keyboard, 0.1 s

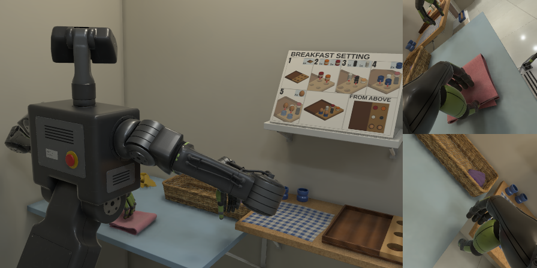R 93 584 1294, 0 100 1, 30 0 95, 46, tips 15 17 124, 21 77 126, 4 77 125, -12 77 122, -27 79 109. L -302 669 1433, 10 99 -4, -92 10 38, 31, tips 15 -26 124, 21 -70 125, 4 -74 125, -13 -75 122, -27 -77 109. Base. Camera 707, 1 23 97, 100 -2 0

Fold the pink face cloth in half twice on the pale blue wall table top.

L> a1 f3 z8
